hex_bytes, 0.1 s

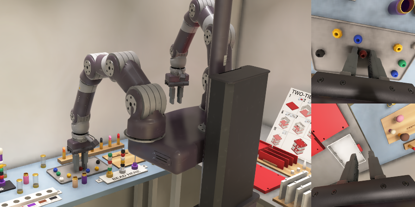R 122 661 1965, 0 100 -1, -93 0 -38, 26. L -262 881 1717, 0 100 0, -79 0 -61, 27. Base. Camera 902, 2 33 94, 100 -5 0

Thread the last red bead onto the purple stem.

800800800800800800B9F800800800800800800B7A800800800
